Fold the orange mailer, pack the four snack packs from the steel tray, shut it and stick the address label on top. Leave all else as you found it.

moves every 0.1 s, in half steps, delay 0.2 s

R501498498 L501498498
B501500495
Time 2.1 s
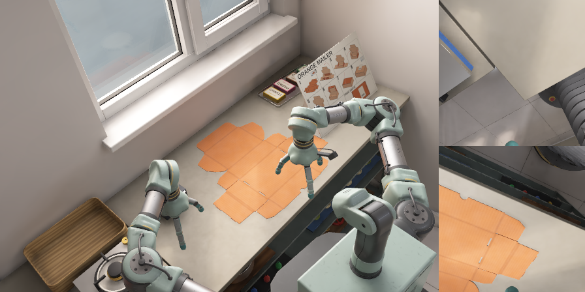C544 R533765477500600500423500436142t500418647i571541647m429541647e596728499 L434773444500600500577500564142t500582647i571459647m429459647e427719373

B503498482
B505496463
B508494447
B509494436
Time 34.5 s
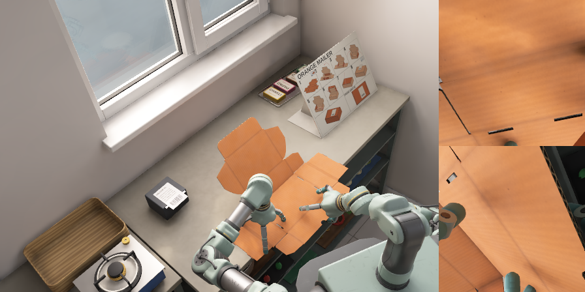C544 R547820487452572550463535414104t500440647i551530647m448530647e638805451 L498821465500600501414499551142t500583646i573458645m430458646e457781411

R490462510495500495500t500498500i501500500m498501500 L498546498t500496502i489507505
R487464514491500492500
R485466515489500492500t500496500i502501500m497502500 Li488507505
R482468519488500489500
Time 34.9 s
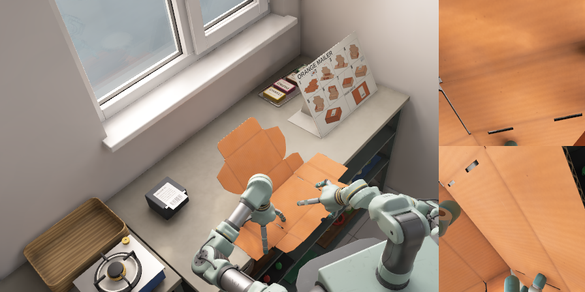C544 R546814488452573549464534413110t500438647i556532646m446531647e636802454 L498821465500600501414500551142t500583646i573458645m430458647e457781411

R479472520486500487500t500495500i502501501m495502500 Lt500495502i487508505
R477476524483500484500i500500501 Li487508506m501510503
R476480526481500482500t500494500i501501501m495503500 Lm501511502
R474486527478500479500i499500501 Li486508506
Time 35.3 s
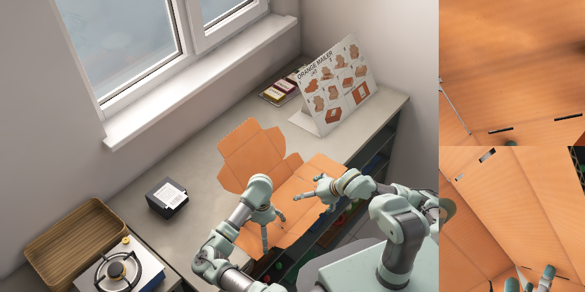C544 R543809490457578544466531411119t500434647i562535646m443533647e630796461 L498821465500600501414500551142t500583646i573458646m430458647e457781411

R473494529475500474500t500495499i500501501m496503499e438444540 Lt500494503
R471502531471500471500 Li486509506m501511502
R471512531468500469500t500496500i500500502m496502500
R474522527466500466500i498499502 Lt500493503i486509506
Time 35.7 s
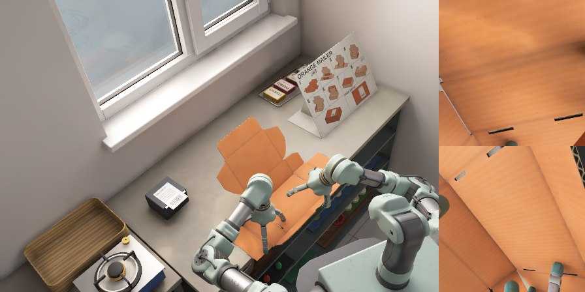C544 R539807495468589533469523408132t500427647i567539646m437536647e618784470 L498821465500600501414500551142t500583646i572458646m429459647e457781411

R479532524466500466500t500497500i498499502m497502500 Lt500493502
R481540521466500466500i496498503 Li485509505m501511502
R484544517468500469500t500498500i496498503m498501500
R489546512468500469500 Lt500492503
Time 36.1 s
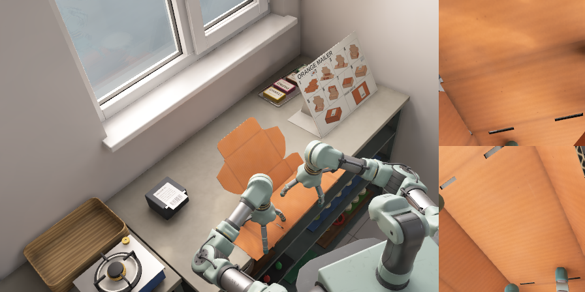C544 R536809498484597517473512405141t500423647i571541645m434538647e609777473 L498820465500600501414500551142t500583647i572458646m429459646e457781412

R494540507471500471500t500499500i494496503 Li485510506
R497528505i494496503 Lm501511503
Ri494496503 Lt500491503i484511506
R500508502498500498500
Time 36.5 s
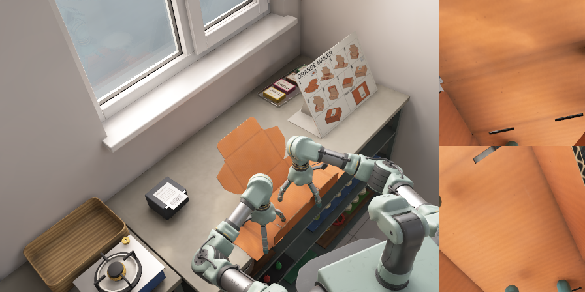C544 R535816499502600497474498404142t500421647i571541646m432539647e596771474 L498821465500600501414500551142t500583646i572458646m429459646e457781412

Ri495497502
Lt500491503i484512506
hold
R502508500t500497500i499500501m497502500 Li484513506
R509512496i500501501 Lt500490503
R514520491i501501501m498501500 L498540498
